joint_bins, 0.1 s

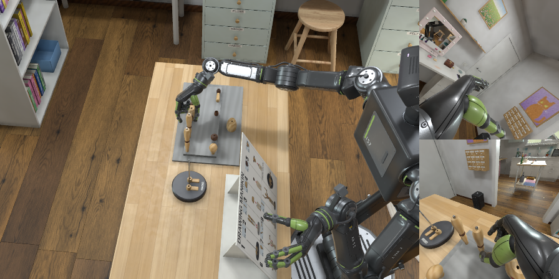R joints 54 40 -18 37 82 -66 -15, 636 -415 106, 4 61 -79, 100 -6 0, 25, tips 15 19 125, 15 75 125, 6 43 74, -10 40 66, -22 39 59. L joints 44 26 -10 127 -14 -83 113, 555 303 486, 98 -22 2, -22 -97 -9, 96, tips 15 12 123, 21 -106 124, 4 -106 125, -13 -107 122, -28 -104 102. Torso joints 474. Base. Camera 839 824 1599, -14 -60 -79, -98 20 3

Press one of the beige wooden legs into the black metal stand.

130 128 127 126 127 127 124 66 128 128 128 128 128 128 128 128 128 128 128 128 128 128 128 128 128 128 128 128 128 128 255 128 128 128 128 128 128 128 128 128 128 128 128 128 128 128 128 128 128 128
